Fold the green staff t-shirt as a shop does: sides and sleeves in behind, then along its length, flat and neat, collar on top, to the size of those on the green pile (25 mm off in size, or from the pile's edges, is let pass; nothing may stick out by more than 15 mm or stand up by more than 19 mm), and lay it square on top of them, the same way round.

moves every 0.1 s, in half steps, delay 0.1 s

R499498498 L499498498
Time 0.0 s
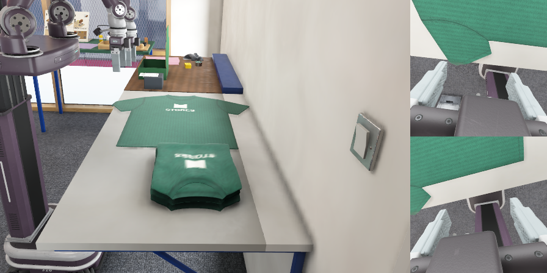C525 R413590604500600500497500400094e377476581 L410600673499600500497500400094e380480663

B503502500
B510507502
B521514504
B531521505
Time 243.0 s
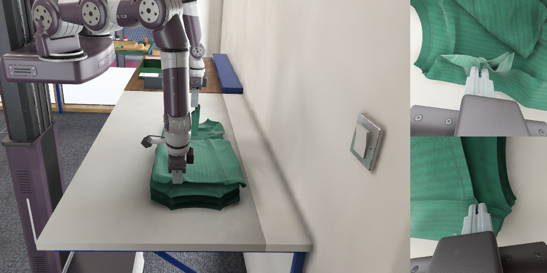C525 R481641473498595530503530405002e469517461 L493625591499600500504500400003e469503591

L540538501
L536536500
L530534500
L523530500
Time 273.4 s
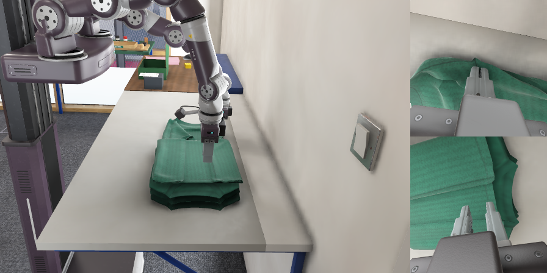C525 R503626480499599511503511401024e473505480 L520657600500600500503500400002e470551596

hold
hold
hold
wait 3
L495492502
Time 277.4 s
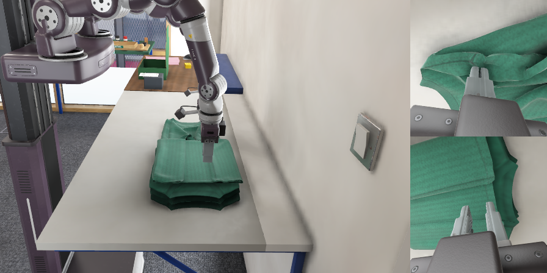C525 R503626480499599511503511401024e473505480 L504651609499600500459500409003e471533603

L502514501
L500512500
L500506500
hold
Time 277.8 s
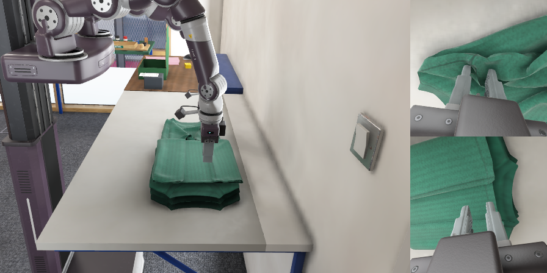C525 R503626480499599511503511401024e473505480 L504654609499600500459500409025e470537603

hold
hold
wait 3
L498488499
L498476499
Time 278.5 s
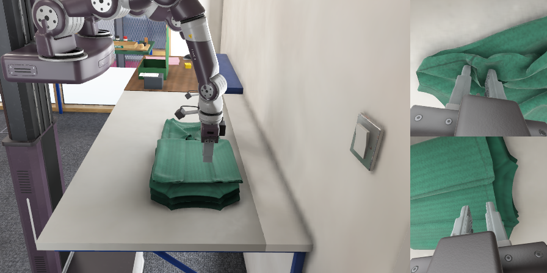C525 R503626480499599511503511401024e473506480 L505654609499600500459500409025e470536603

L498460499
L498450499
L499444497
L497444497
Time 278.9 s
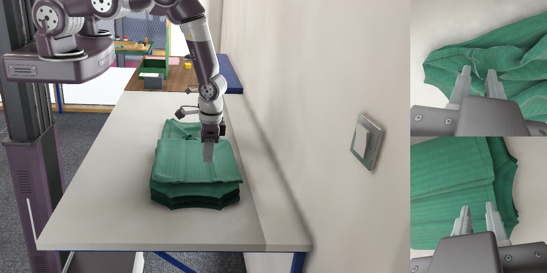C525 R503626480499599511503511401024e473506480 L505646609500600500459500409025e471526603

L498442493500500500500
L498440489
L497438484
L494438479
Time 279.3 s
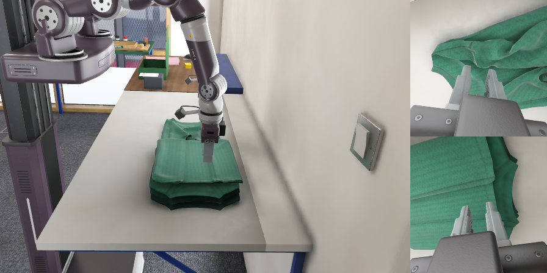C525 R503626480499599511503511401024e473506480 L504634607500600500459500409025e470514601

L494440475
L494442473
L496452475
L496464482
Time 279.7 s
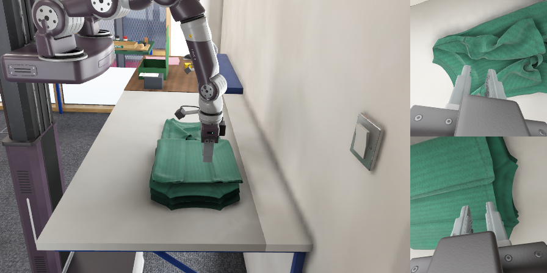C525 R503626480499599511503511401024e473506480 L504622602500600500460500409025e467504597

L497480490
hold
hold
L497498501
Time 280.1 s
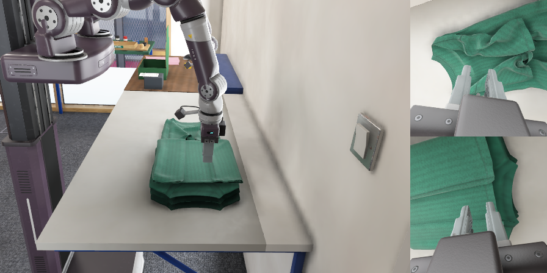C525 R503626480499599511503511401024e473506480 L504618600500600500459500409025e467502597

hold
B498504496
B495512489
B492521480
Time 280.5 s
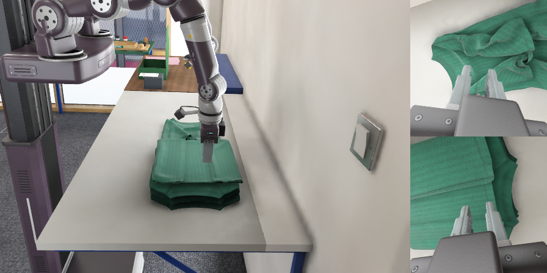C525 R501626480499599511502511401024e471505481 L504618600500600500458500409025e466502597

B490529471
B487538464
B484545457
B482551451
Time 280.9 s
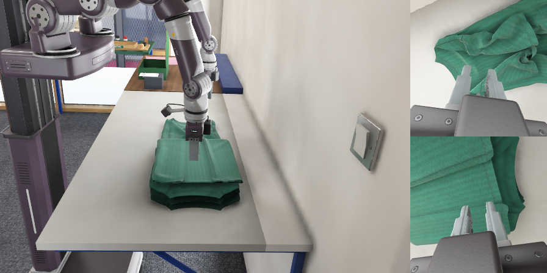C525 R489626484500599511492511401024e459505487 L503618603500600500449500414025e466502604

B480557445
B479562441
B478565437
B478568435
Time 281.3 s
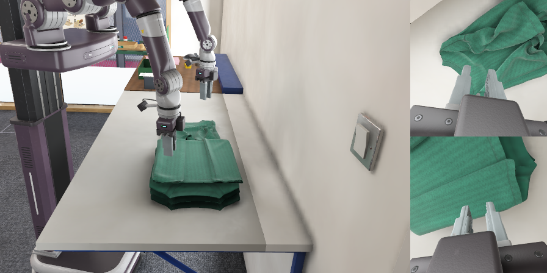C525 R468626491502599511475511404024e440505500 L503618606500600500435500424025e466502613

B477569434
B477568435
B478567436
B479565438
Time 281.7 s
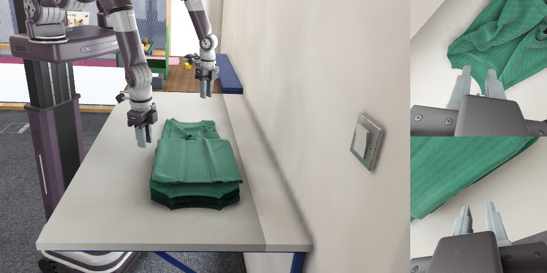C525 R448626504504599511457511410024e421506518 L503618611500600500422500437025e469502624

B480561442
B481555447
B483549452
B485543458
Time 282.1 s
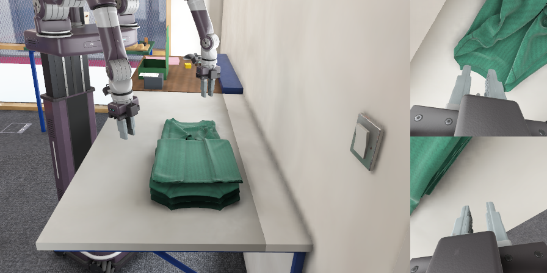C525 R433626518505599510444511418024e409506535 L505618614500600500413500450025e473502633

B487535466
B490527474
B493518482
B496510490
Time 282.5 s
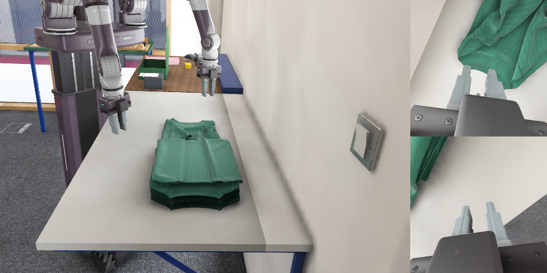C525 R426626526506599509437511423024e403506545 L505618616500600500409500458025e475502637

hold
R497500497
hold
hold
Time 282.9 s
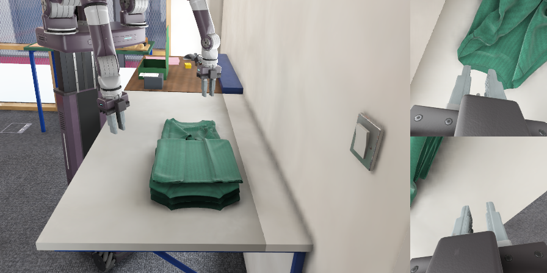C525 R425626526506599509437511424024e403506545 L505618615500600500409500458025e475502637

hold
R505494517498498501526 L500500504500496500525
R510492530498494501500 L500502506498492501500
R515488546498490501500 L501506508498488501500
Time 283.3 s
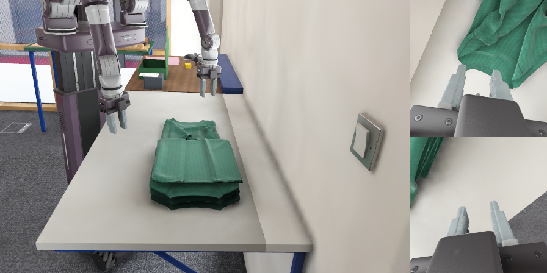C525 R427625529506599509438510422050e404504547 L505619616500600500410500456050e475502637

R519486557496490502500 L500508511498484501500
R525486572494486502500 L501510513498480501500
R529486581494484502500 L501512513496476502500
R530486589496482502500 L502512514496474502500
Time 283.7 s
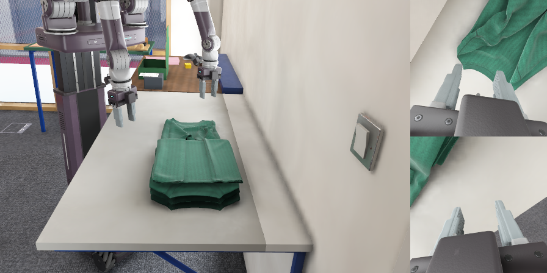C525 R432623542504600505446506416050e411499556 L506621618499600498418498443050e477503639

R531488591496482502500 L502512516496474502500
R531490591494482502500 L500512515496474502500
R530492589494482502500 L502514514496474502500
R528494588496482502500 L502514514496474502500
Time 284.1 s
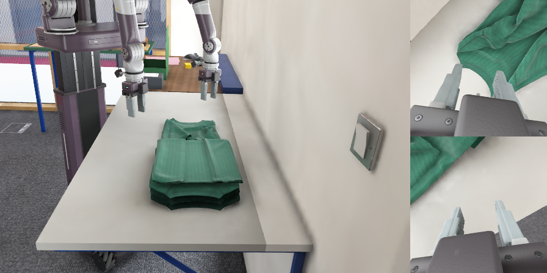C525 R439621561502600501457502410050e420496571 L506624621498600496430495429050e479505641

R530494587496484502500 L501512513496472502500
R529494585496484502500 L501512513496472502500
R528496584494482502500 L502514514496474502500
R526498584494482502500 L500514515496474502500
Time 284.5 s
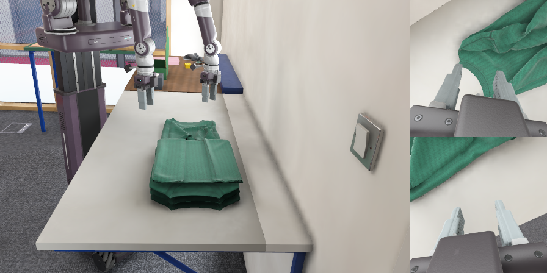C525 R445620579500600498469498405050e426495586 L507627624498600493446493416050e481508643

R524500583496484502500 L500512515498474501500
R523504581496484500500 L502512514498472501500
R523510581496484500500 L501512513496472502500
R522516580496484502500 L501512513496474502500
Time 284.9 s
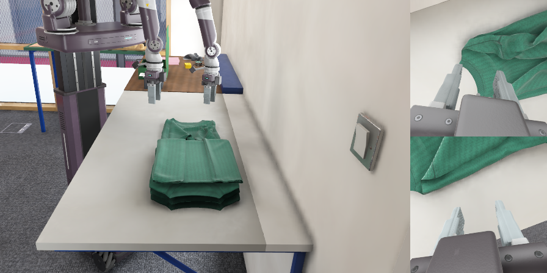C525 R451621596500600493480493402050e429497602 L508631627498600490464490407050e482510646

R521520578496484502500 L501512513496474502500
R521526578496484500500 L501514513496474502500
R521530576497486499500 L501512513496474502500
R519532572498486501500 L501512513496474502500
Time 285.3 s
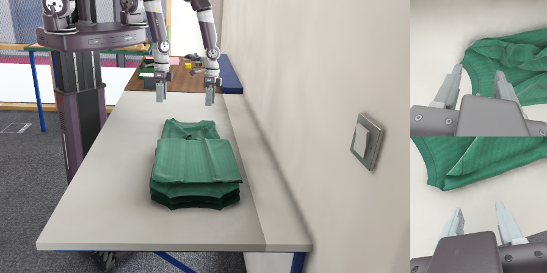C525 R456626613500599490492490401050e431503616 L509634629499599487482487402050e484513648

R517532567496486502500 L501510513498474501500
R514532559497488499500 L500510511498478501500
R512528549497490499500 L499508509498482501500
R508520536499492498500 L499506507498486501500
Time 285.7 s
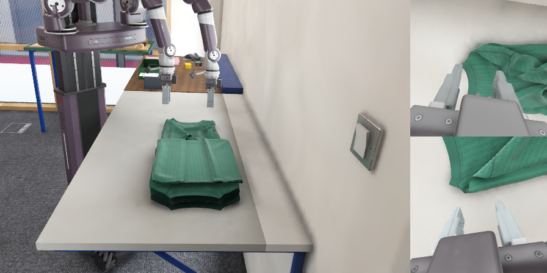C525 R459633625500599487500487401050e432512626 L509636632500599486499486401050e485515650

R504514526500494500500 L498502505498490501500
R502508514 L498500501
hold
hold
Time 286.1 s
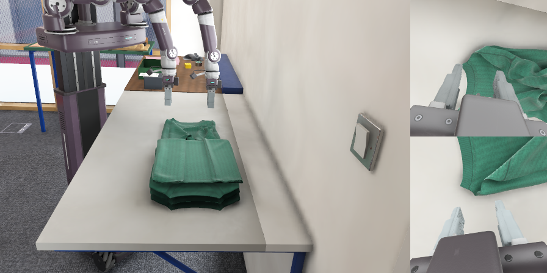C525 R460636629500599487503487401050e432515629 L510637632500599485503485401050e485515651

hold
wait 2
R496498500 L496498500
R495498498
hold
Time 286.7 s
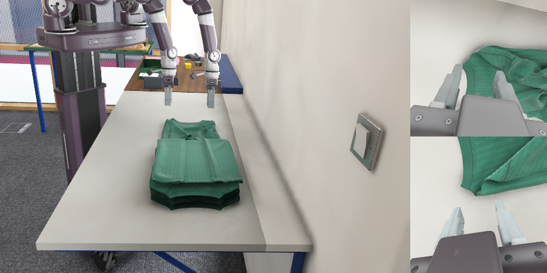C525 R460635629500599487503487401050e432515629 L509637632500599485503485401050e485515651

hold
hold
R496514500499500498494 L497512499500500500494
R496530500 L498528496
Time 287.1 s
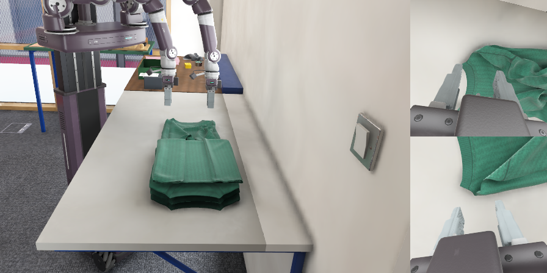C525 R460636629500599487503487401044e432516629 L509638632500599485503485401049e485516651

R494540500500500500500 L498538496
R494544500 L499542498
R494542500 L499540498
R494536502 L499532498
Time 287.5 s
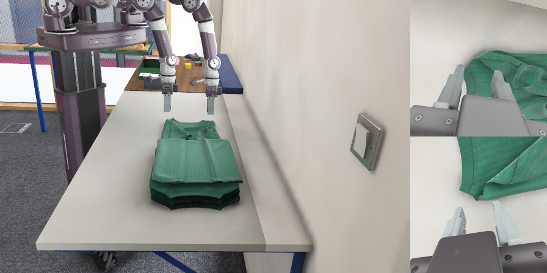C525 R459647629500599486503486401044e433524629 L510648631500599485503485401044e486525650

R496520502499500498497 L499518498
L497504499499500498497
hold
hold
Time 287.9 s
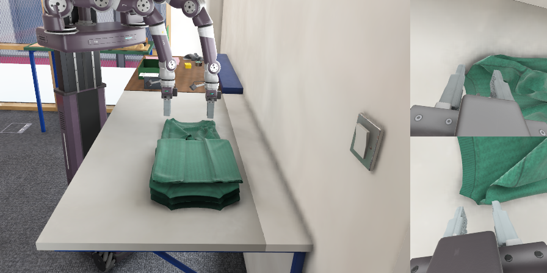C525 R459649629500599486503486401041e432527630 L510649631500599485503485401041e486528650

hold
hold
R497502499 L498500501
R497506499 L497504499
R497508499 L497508499
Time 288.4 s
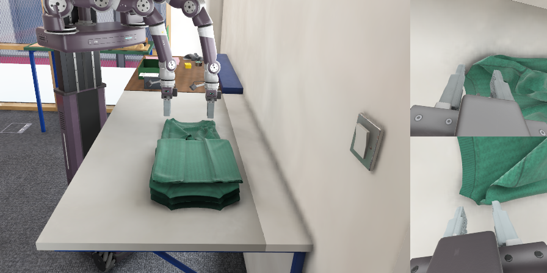C525 R459649629500599486503486401041e432528630 L510650631500599485503485401041e486528650

R497510499 L497508499
R497510499 L497508499
R497510499 L497508499
R497510499 L497508499
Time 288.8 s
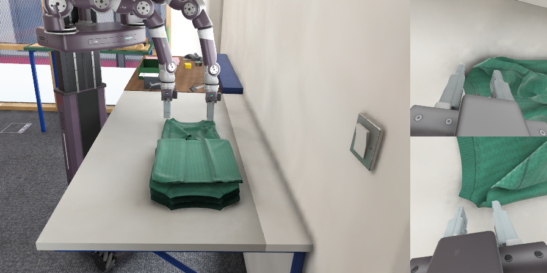C525 R459652629500599486503486401041e432530629 L510652631500599485503485401041e486531650

R497510499 L497508499
R497510499 L497508499
R497510499 L497508499
R497510499 L497508499
